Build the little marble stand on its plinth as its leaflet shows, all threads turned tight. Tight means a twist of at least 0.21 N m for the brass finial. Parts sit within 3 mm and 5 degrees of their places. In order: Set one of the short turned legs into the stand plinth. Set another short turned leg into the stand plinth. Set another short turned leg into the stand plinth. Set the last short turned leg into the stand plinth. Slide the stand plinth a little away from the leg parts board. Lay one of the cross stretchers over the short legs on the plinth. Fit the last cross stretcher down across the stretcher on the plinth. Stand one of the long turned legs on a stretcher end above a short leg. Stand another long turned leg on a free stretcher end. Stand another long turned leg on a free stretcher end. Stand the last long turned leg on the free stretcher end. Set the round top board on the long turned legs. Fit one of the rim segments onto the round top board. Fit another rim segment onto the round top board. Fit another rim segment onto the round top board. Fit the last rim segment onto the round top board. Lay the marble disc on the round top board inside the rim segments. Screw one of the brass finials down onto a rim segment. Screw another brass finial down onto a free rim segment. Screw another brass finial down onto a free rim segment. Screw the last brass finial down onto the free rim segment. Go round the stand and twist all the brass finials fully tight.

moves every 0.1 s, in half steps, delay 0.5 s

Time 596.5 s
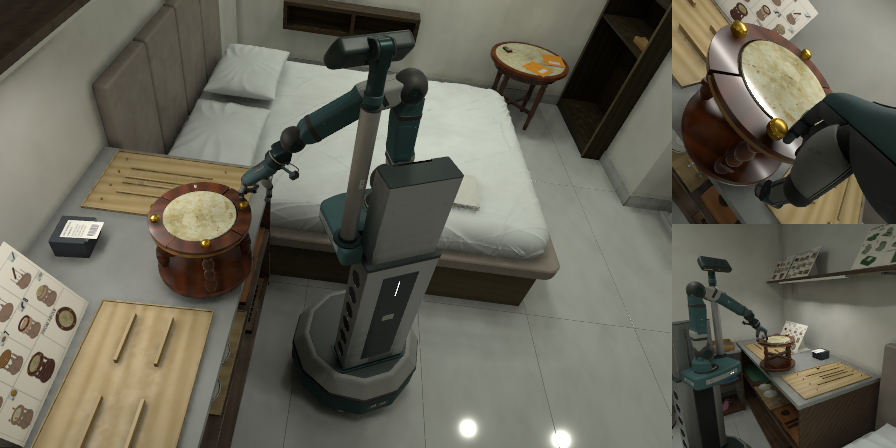C545 R466752522502600500402502479033t515514624i513581625m506544574e570659548

R487502480500496500500i500506500
R484500484i499508500
R481500491i499510501
R478500499i498512501
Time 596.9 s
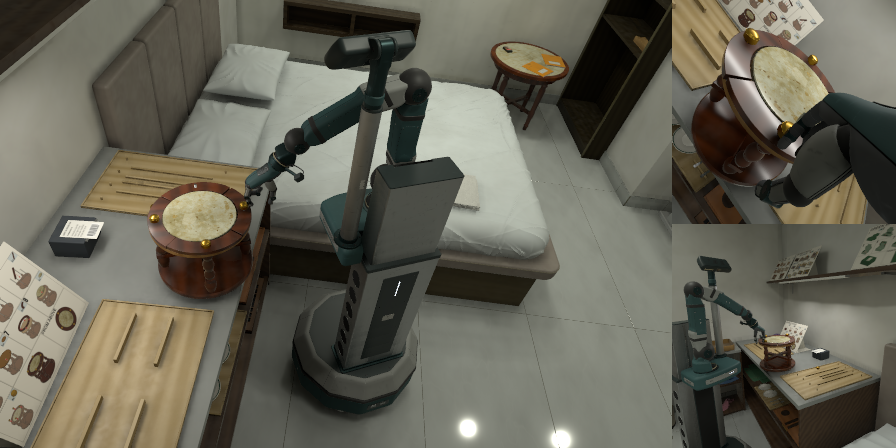C545 R469752518501600501403501475028t515514624i516572625m506544574e571659548

R477500507500504500500i498515501
R478502515i497515500
R481502525500506500500i497514500
R490500528500508500500i497506499
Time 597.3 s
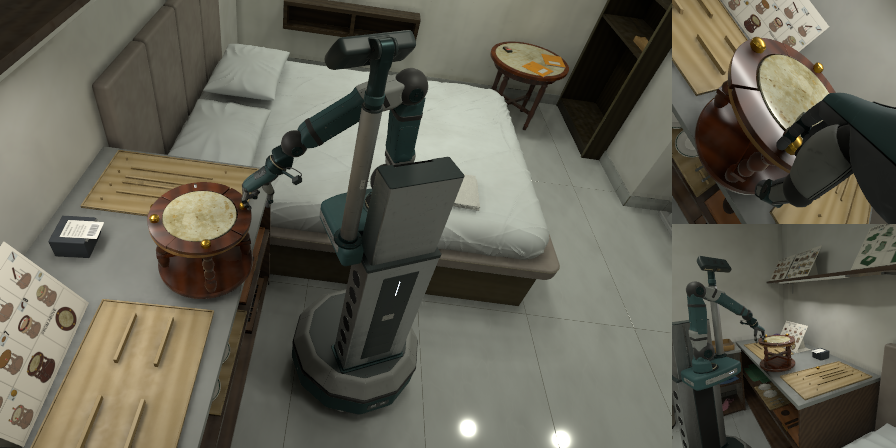C545 R466752515502600501404502473028t515514624i517570625m506544574e568659548

R500498526i497500500
R505500522500506500500i497496500
R509500521i498494500
R514500514i500493500
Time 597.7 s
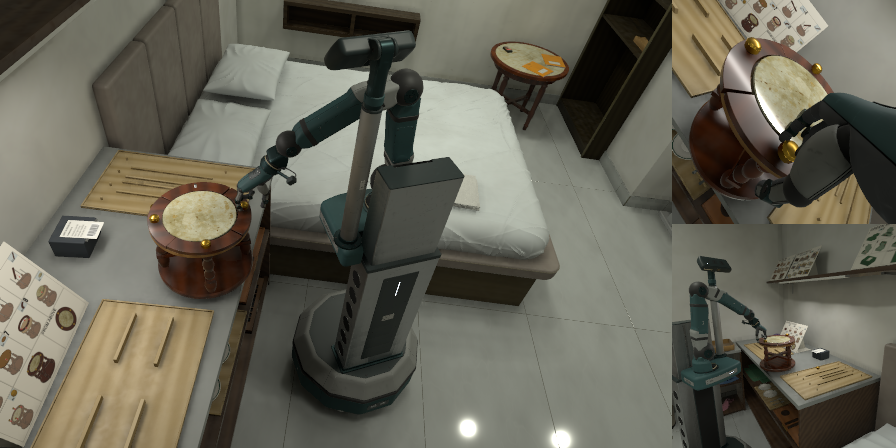C545 R462752517502600501403502475036t515514624i516587625m506544574e565659547

R519500509i501493500
R520500501i502493500
R520498495500498500500i502492500
R513500494i503492500
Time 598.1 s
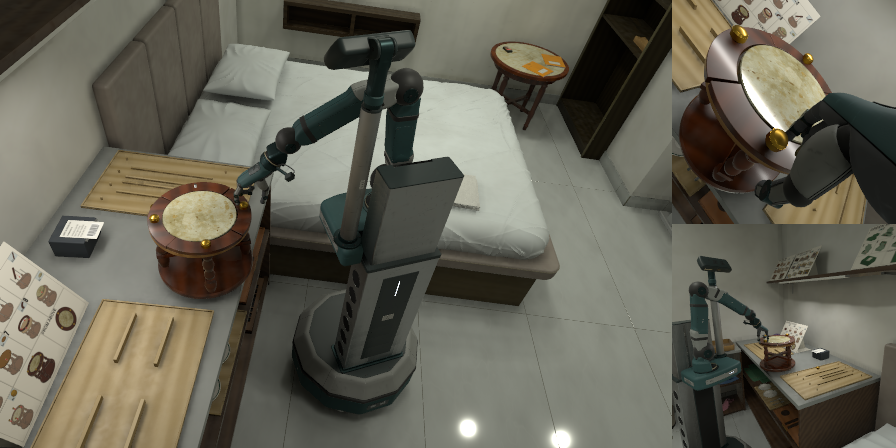C545 R463752521502600500402502479036t515514624i513586625m506544574e566659547

Ri503494500
hold
hold
hold
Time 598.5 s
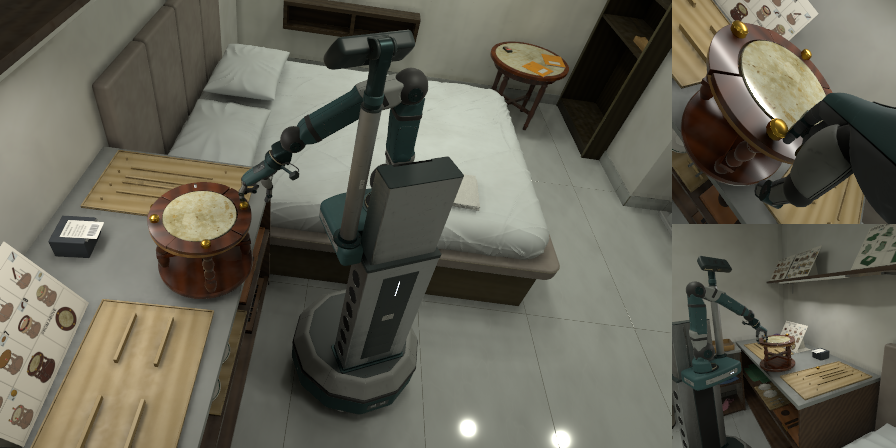C545 R466752522502600500402502479034t515514624i513582625m506544574e570659548

Ri501501501
Ri501502501
Ri501503501
R503500490500496500500i501504500
